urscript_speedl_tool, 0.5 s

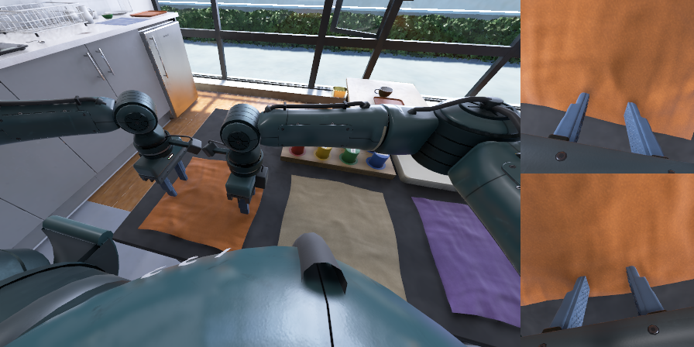R -31 375 242, -1 100 -1, 24 1 97, 47. L -223 376 292, 0 100 -1, -25 -1 -97, 45. Base. Head 14 49. Camera 1177, 0 75 66, 100 0 0

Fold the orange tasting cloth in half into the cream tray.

speedl(in_tool([0.000, 0.000, 0.016, 0.00, 0.00, 0.00]), a=5) # right
rq_move(153) # right
speedl(in_tool([0.000, 0.000, 0.017, 0.00, 0.00, 0.00]), a=5) # left
rq_move(151) # left
set_base([0.000, 0.000, 0.000])
set_head([0.00, 0.00])
